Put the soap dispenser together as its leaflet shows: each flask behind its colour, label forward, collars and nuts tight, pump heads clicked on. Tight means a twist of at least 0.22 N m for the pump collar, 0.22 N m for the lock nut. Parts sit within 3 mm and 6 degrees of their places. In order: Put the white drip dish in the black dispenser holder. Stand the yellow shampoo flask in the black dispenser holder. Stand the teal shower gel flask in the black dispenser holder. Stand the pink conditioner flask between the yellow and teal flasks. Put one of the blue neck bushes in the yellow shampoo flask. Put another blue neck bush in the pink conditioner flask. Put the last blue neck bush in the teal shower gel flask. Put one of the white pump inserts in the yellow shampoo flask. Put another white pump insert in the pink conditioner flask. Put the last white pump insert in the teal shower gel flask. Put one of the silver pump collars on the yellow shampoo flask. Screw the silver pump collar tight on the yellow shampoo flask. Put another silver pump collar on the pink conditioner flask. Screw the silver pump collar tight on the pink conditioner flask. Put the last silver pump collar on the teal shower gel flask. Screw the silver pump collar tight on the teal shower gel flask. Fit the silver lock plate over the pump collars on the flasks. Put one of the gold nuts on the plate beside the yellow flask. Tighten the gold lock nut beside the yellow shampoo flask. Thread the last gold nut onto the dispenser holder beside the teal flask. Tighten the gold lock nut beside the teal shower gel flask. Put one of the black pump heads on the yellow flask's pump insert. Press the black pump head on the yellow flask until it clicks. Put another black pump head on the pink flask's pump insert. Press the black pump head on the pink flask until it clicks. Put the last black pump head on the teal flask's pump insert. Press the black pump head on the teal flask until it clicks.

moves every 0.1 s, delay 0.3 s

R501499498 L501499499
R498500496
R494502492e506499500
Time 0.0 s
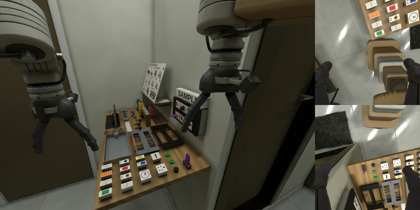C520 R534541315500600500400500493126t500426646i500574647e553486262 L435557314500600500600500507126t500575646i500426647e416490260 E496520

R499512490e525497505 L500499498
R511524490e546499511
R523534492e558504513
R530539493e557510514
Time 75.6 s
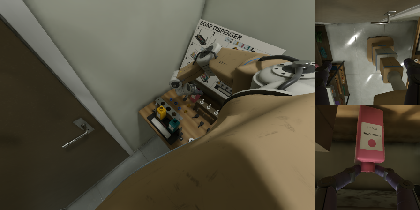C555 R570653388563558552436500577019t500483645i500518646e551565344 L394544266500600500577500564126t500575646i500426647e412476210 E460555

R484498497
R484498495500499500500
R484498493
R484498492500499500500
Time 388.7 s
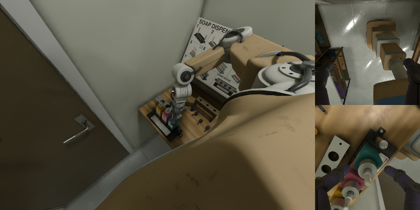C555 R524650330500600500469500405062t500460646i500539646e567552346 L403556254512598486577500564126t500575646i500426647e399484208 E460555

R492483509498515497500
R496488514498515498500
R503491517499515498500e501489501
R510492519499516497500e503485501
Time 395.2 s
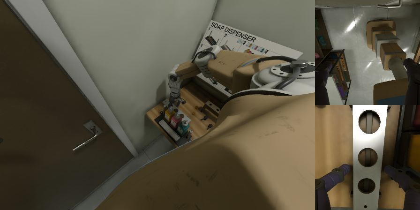C555 R530678365507599492423500436062t500460646i500539646e550567343 L403557254512598486577500564126t500575646i500426647e399484208 E460555

hold
hold
Rt500501500i500499500
Rt500505500i500495500
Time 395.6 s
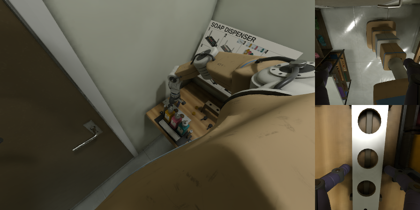C555 R530680365507599492423500436062t500460646i500539646e549568342 L403557254512598486577500564126t500575646i500426647e399484208 E460555

hold
Rt500505500i500495500
Rt500505500i500495500
Ri500495500
Rt500501500i500499500
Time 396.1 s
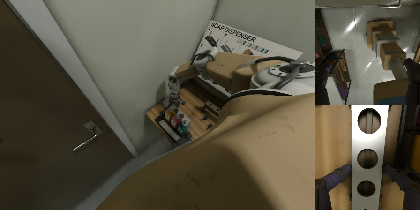C555 R530680365507599492423500436054t500464646i500535647e549568342 L403557254512598486577500564126t500575646i500426647e399484208 E460555

Rt500511498i500482496
Rt500522494i500467489
Rt500529490i500459483
hold
R500493499t500530489i500459482
R500486499
R501481498t500529490i500458482e506485506
R501480498
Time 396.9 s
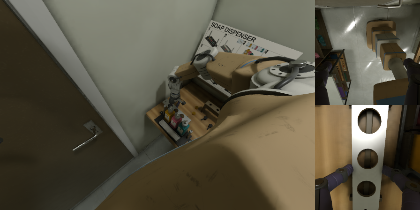C555 R530680365507599492423500436047t500468645i500531646e549568342 L403557254512598486577500564126t500575646i500426647e399484208 E460555

R500480498
R500481498
R500485498
hold
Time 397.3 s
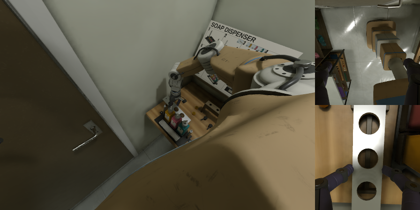C555 R530673365507600493423500436047t500468645i500532646e553561345 L403557254512598486577500564126t500575646i500426647e399484208 E460555

hold
R501496499
R509488501499500499500
R517478502498500499500
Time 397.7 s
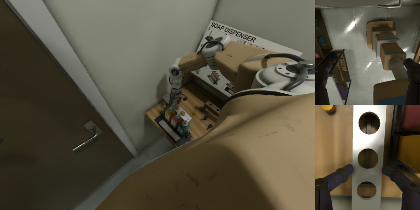C555 R530669365507599492423500436047t500468645i500532646e555559346 L403557254512598486577500564126t500575646i500426647e399484208 E460555

R523467499497500498500
R523458494497500498500
R517453486497500497500
R508453477496500497500
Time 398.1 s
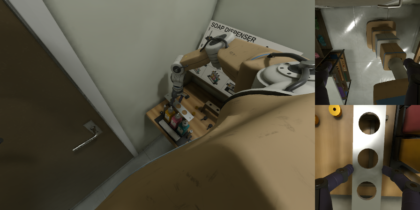C555 R535662366508599490423500436047t500468645i500532646e561554346 L403557254512598486577500564126t500575646i500426647e399484208 E460555

R498457470496500497500e508478501
R490461466496500497500e499477503
R482468462496500497500e489480504 Le501501503
R477476459496500497500e481484505 Le501501504
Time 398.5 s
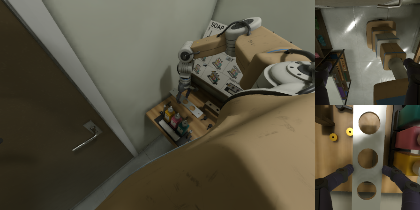C555 R540643359511598486423500436047t500468645i500532646e571543346 L403557254512598486577500564126t500575646i500426647e398484208 E460555

R476490463497500497500
R476502470497500498500
R480512479
R486517489
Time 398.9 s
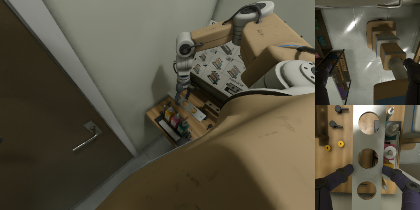C555 R534632345514598483423500436047t500468645i500532646e568537347 L403557254512598486577500564126t500575646i500426647e399484208 E460555

R492511494
hold
R500498498
hold
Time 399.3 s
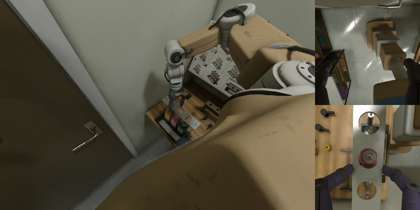C555 R526638336516597480423500436047t500468645i500532646e558540349 L403557254512598486577500564126t500575646i500426647e399484208 E460555

R500499499
R501503500501500501500
R502507501
R503509500
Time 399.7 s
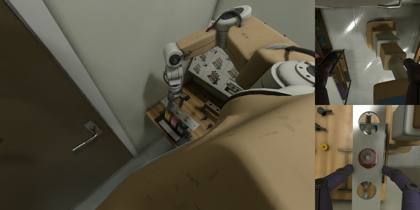C555 R525638336516597480423499436047t500468645i500532646e558540349 L403557254512598486577500564126t500575646i500426647e399484208 E460555

R501511500
R500514499
R500515499
R500509498501500501500
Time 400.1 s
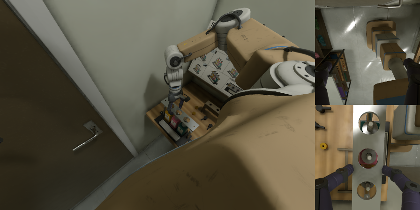C555 R526641337515597481423499436047t500468645i500532646e559542349 L403557254512598486577500564126t500575646i500426647e399484208 E460555

hold
hold
hold
hold
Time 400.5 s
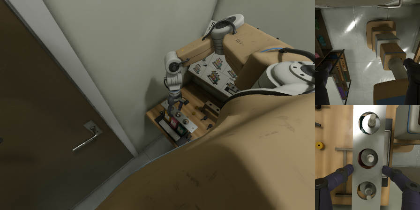C555 R526647337514597481423499436047t500468645i500532646e558546348 L403557254512598486577500564126t500575646i500426647e399484208 E460555

R500500499500500499500
R500503499499499499500
R500504498
R500504498
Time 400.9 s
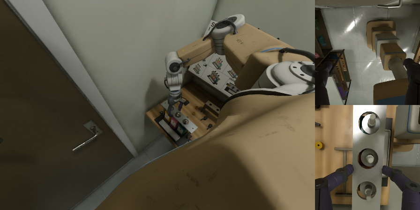C555 R526647337514597482423499436047t500468645i500532646e558546348 L403557254512598486577500564126t500575646i500426647e399484208 E460555

R500497499
R501496499
Rt500517494i500481492
Ri500487497
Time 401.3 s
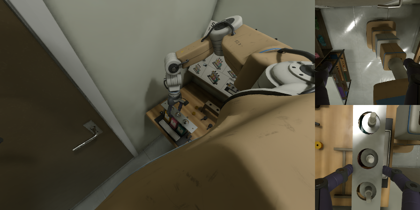C555 R526649337515597481424499435047t500468645i500531646e557547349 L403557254512598486577500564126t500575646i500426647e399484208 E460555

Rt500516495i500486496
Rt500516494i500482491
R499499498t500518492i500479488
R499501498501501500500t500521490i500477486
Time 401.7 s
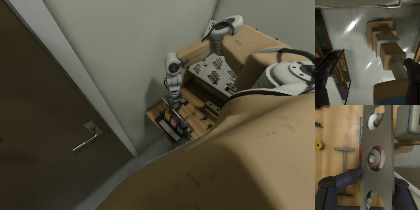C555 R526648337515597481424499435000t500492641i500500638e557546348 L403557254512598486577500564126t500575646i500426647e399484208 E460555

R499502498t500521489i500476485
R500503498t500522487
R501503498t500523487i500474483
R501503498
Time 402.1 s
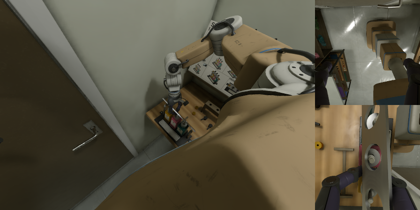C555 R526649337515597481423499436000t500491644i500500641e556547348 L403557254512598486577500564126t500575646i500426647e399484208 E460555

R500503498i500474483
R500503498
R500503498
R500503498
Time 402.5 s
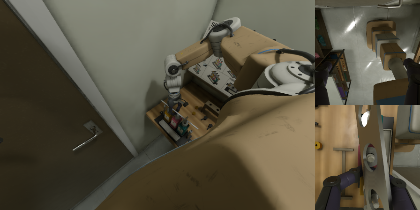C555 R526651337515597481423500436000t500491644i500501641e556548348 L403557254512598486577500564126t500575646i500426647e399484208 E460555

R500504498t500521488i500476485
R500498498t500523486i500474483
R501498498
hold
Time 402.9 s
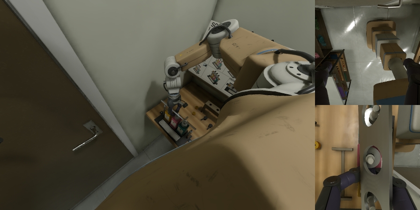C555 R525653337515597482423500436000t500492644i500501641e555549348 L403557254512598486577500564126t500575646i500426647e399484208 E460555

hold
hold
hold
R501498498t500520489i500477486
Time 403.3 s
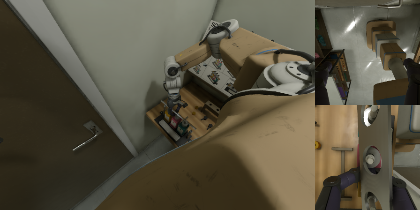C555 R526652337515597481423500436000t500492644i500501641e556549348 L403557254512598486577500564126t500575646i500426647e399484208 E460555

Rt500509496i500490495
R500497498t500499500i500501500
Rt500497500i500503500
Rt500496499i500504500
R500497499t500487500i500519503
Rt500482501i500527504
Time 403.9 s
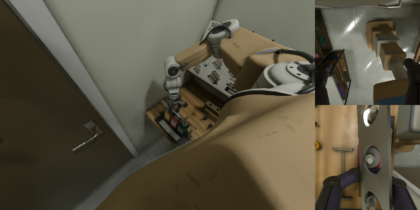C555 R526652337515597481423500436000t500490645i500502642e556549348 L403557254512598486577500564126t500575646i500426647e399484208 E460555

Rt500482501i500529504
Rt500487500i500524502
Rt500497500i500511501
Rt500503500i500502500
